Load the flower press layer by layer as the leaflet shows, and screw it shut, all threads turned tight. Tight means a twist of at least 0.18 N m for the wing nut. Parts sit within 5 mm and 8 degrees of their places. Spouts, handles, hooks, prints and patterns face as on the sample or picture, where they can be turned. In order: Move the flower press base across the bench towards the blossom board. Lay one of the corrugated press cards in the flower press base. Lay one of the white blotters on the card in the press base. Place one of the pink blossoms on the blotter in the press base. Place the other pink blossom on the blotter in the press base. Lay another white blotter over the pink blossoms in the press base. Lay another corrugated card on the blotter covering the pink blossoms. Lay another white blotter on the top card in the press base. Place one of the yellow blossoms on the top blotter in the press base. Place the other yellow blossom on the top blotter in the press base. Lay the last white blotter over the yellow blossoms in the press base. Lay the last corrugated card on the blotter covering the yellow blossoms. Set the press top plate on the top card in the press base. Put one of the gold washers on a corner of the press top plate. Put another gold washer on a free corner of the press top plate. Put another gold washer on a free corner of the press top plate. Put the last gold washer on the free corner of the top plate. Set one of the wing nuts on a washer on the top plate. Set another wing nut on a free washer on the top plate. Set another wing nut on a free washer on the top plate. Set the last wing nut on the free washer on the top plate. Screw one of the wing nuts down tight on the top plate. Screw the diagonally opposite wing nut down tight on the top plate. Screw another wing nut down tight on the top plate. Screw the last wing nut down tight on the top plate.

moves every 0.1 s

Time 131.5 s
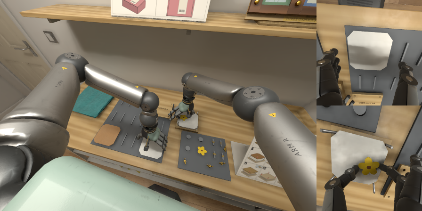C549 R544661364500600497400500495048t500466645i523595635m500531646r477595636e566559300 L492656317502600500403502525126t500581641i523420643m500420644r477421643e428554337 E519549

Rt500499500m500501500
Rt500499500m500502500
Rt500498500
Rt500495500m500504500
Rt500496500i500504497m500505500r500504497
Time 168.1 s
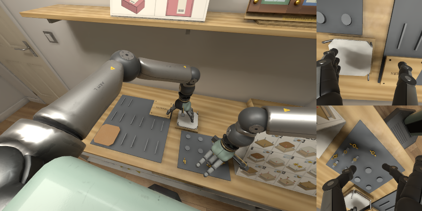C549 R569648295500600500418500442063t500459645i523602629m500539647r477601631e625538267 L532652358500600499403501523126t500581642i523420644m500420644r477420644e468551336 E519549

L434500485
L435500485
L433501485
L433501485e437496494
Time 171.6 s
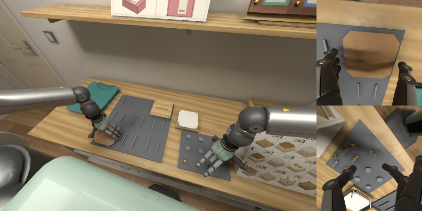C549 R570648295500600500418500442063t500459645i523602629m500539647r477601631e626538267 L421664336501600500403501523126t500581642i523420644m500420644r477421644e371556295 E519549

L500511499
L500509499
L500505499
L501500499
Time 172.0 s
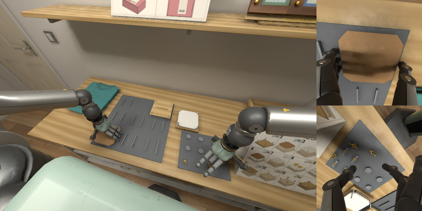C549 R570648295500600500418500442063t500459645i523602629m500539647r477601631e626538267 L421668336501600501403501523126t500581642i523420644m500420644r477421644e372556296 E519549

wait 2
Lt500497501i500504502m500503501r500502501
Lt500494503i500507503m500506503r500505503
Lt500495503i500507503
Lt500497502i500506501m500504502r500505502
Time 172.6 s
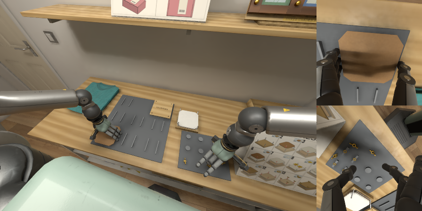C549 R570648295500600500418500442063t500459645i523602629m500539647r477601631e626538267 L421668336501600501403501523126t500578643i523425646m500424645r477423645e372556296 E519549

Lt500497501m500504501r500506501
Lt500501499i500501500m500505500
Lm500503500r500500501
Lt500495502i500503501m500500501r500501501
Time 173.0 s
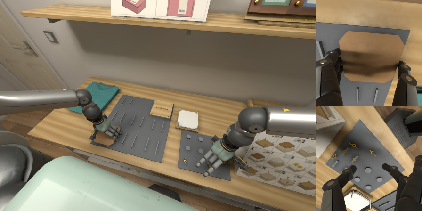C549 R570648295500600500418500442063t500459645i523602629m500539647r477601631e626538267 L421668336501600501403501523126t500579643i523427646m500428646r477427647e371556296 E519549

L501498499t500493503i500504501m500500501r500502501
L501492499t500492504i500505501m500503501r500504500
L501483499
L501475499
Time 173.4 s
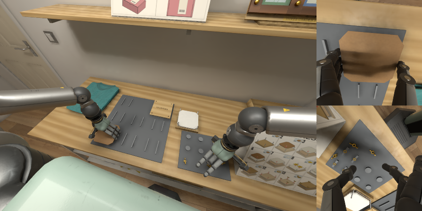C549 R570648295500600500418500442063t500459645i523602629m500539647r477601631e626538267 L421663336501600501403501523126t500577644i523429646m500428646r477428646e371556295 E519549

L503472500
L517473503
L533478506
L549487511e528491543
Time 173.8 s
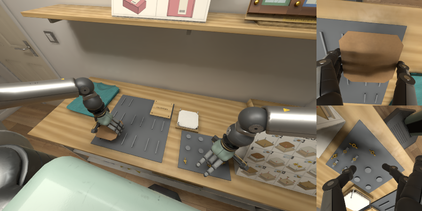C549 R570648295500600500418500442063t500459645i523602629m500539647r477601631e626538267 L431653338501600501403501523126t500577644i523429646m500428646r477428646e373554298 E519549

Re499499501 L559496512e540491552
L563499513e548492553
L562499513
L564498513
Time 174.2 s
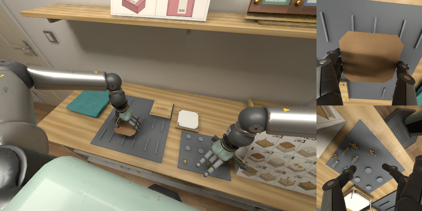C549 R569648295500600500418500442063t500459645i523602629m500539647r477601631e626538267 L458653344501600500403501523126t500577644i523429646m500428646r477428646e391550320 E519549

L563499512
L563498512
L561498512e557499526
L563499513e560500522
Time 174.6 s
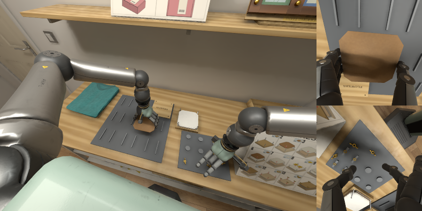C549 R569648295500600500418500442063t500459645i523602629m500539647r477601631e626538267 L486653350501600500403501523126t500577644i523429646m500428646r477428646e416551334 E519549

L562499513e562502516
L561499512e560502512
L562498513
L562498512
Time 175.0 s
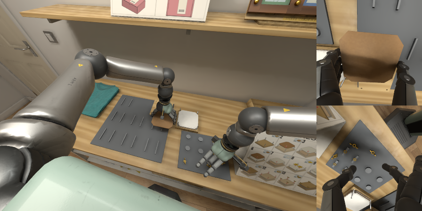C549 R569648295500600500418500442063t500459645i523602629m500539647r477601631e625538267 L513652356501600500403501523126t500577644i523429646m500428646r477428646e444552339 E519549

L562498512
L562499512501499499500
L560500513
L554501512t500494502
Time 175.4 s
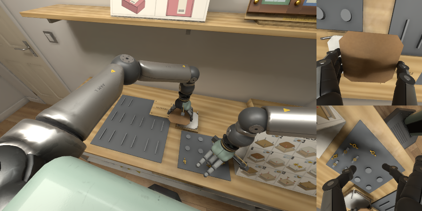C549 R569648295500600500418500442063t500459645i523602629m500539647r477601631e625538267 L540653362501600500403501523126t500577644i523429646m500428646r477428646e472554335 E519549

L546503509
L532504507
L519502505
L508500502500500499500
